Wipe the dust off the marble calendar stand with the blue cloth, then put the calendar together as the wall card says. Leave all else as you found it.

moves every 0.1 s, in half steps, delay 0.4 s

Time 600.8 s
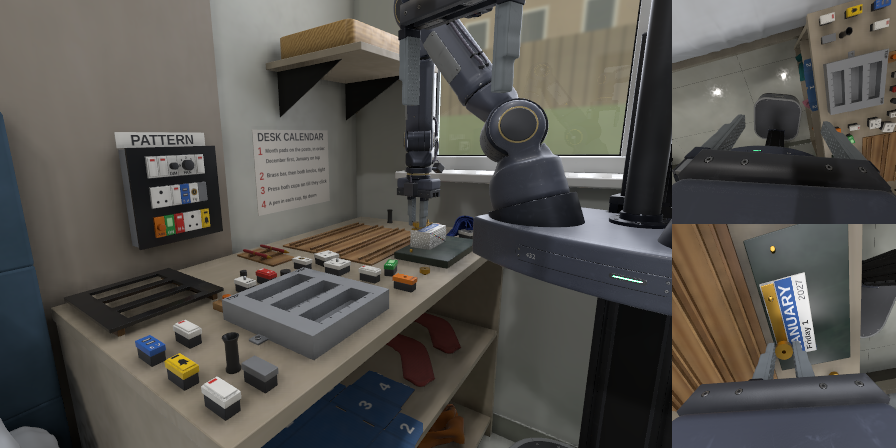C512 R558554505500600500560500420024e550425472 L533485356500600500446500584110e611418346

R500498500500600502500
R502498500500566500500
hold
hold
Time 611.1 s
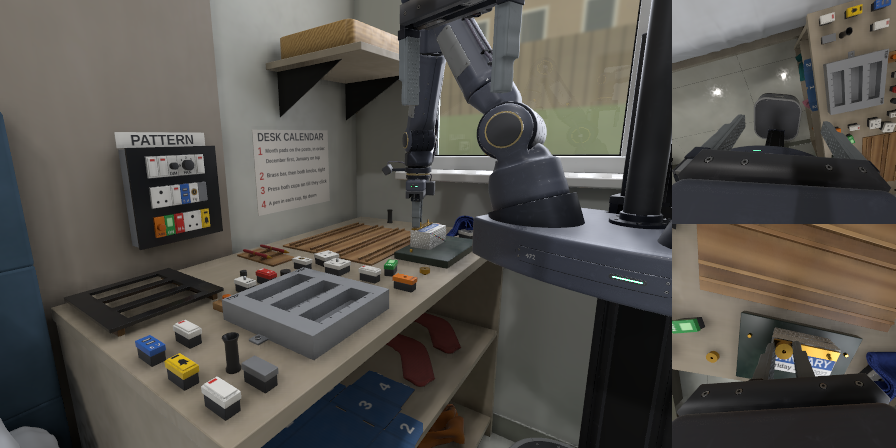C512 R557554505500600500544500590024e562422477 L533485356500600500446500584110e611418346

R502498498500554500500
R502498498500538502500
R502498498500534502500
R502498498500534500500
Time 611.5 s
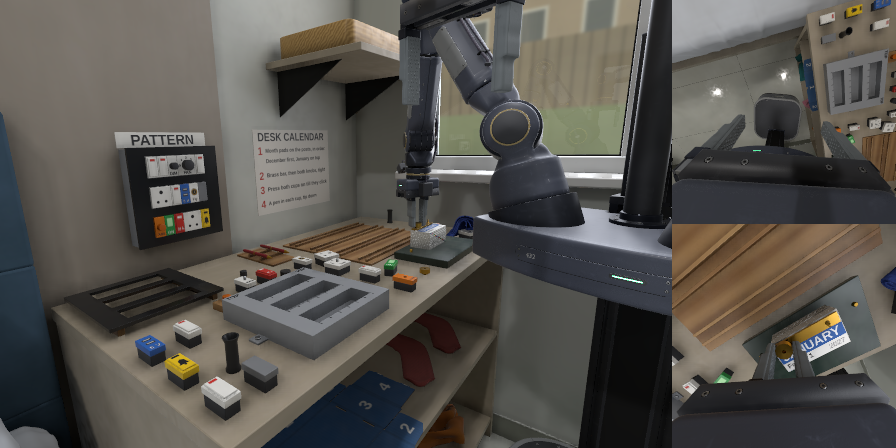C512 R558554505500600500594500534024e558423476 L533485356500600500446500584110e611418346

R502498498498540500500
R502498498498564500500
R502498498500590500500
R502498498500606500500
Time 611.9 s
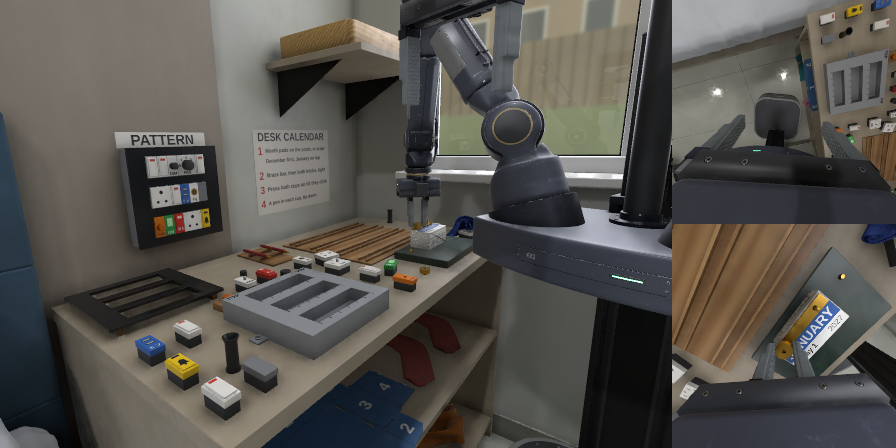C512 R558554505500600501600500502024e556423475 L533485356500600500446500584110e611418346

R500498498500608502500
R500498498500608502500
R500498498500606502500
R500498498500606502500e463516478
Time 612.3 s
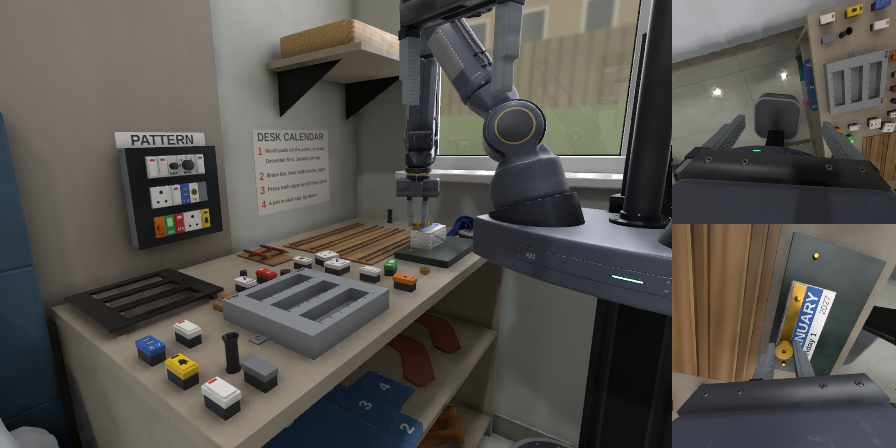C512 R558554505500600500591500458024e553424473 L533485356500600500446500584110e611418346

R500498498500602502510
R500498498500578500500
R500498500500552500500
R502498500500538500500
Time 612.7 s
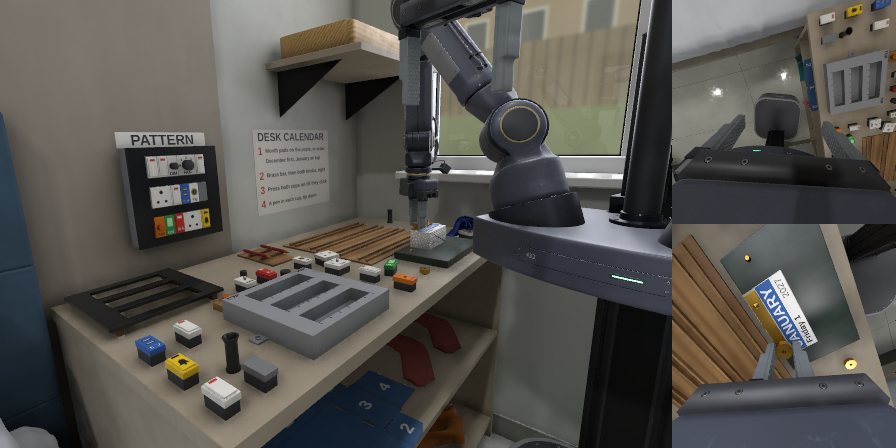C512 R558554505500600500536500407024e548426470 L533485356500600500446500584110e611418346

R502498500500536502500
R504498500500534502500
R504498500500532500500
R502498500500520500500
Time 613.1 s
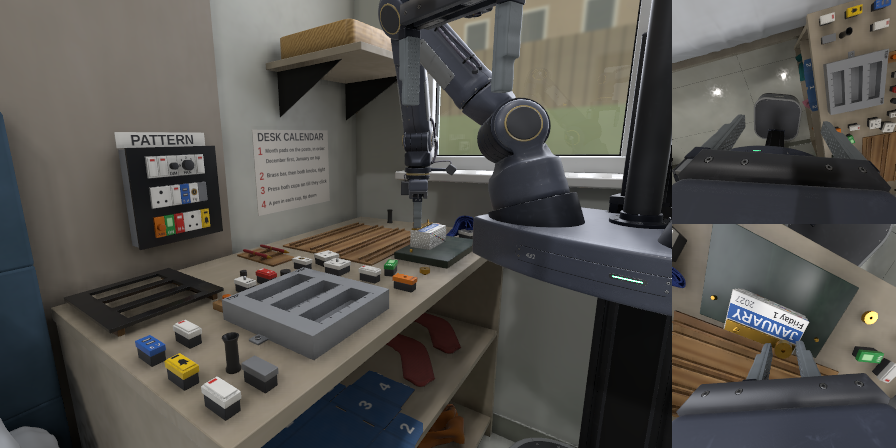C512 R557554504500600500479500402034e541429466 L533485356500600500446500584110e611418346

R502500500500502500500
R504500500500458500500
R502498500500418500500
R502498500500398500500
